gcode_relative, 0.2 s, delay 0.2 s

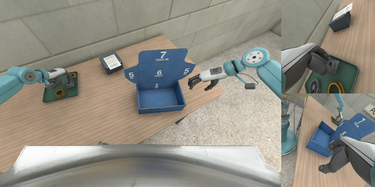R 424 -294 123, 0 2 -100, 17 98 2, 60, tips 15 10 124, 21 84 126, 4 85 125. L 509 435 49, 3 -1 -100, -97 23 -3, 21, tips 16 -28 124, 21 -65 125, 4 -63 126. Base. Head 0 60. Camera 119 0 594, 50 0 -87, 0 -100 0

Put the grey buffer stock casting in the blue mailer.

T1 G91 G1 X0.0 Y0.0 Z0.0 A0.0 B0.0 C0.0 S59.8
T2 G91 G1 X-13.6 Y-40.4 Z9.9 A0.1 B-0.1 C-5.1 S6.2
T2 M100 (thumb) 0.0 -4.0 -1.0
T2 M100 (index) -0.1 2.1 0.0
T2 M100 (middle) -0.3 1.3 -1.3
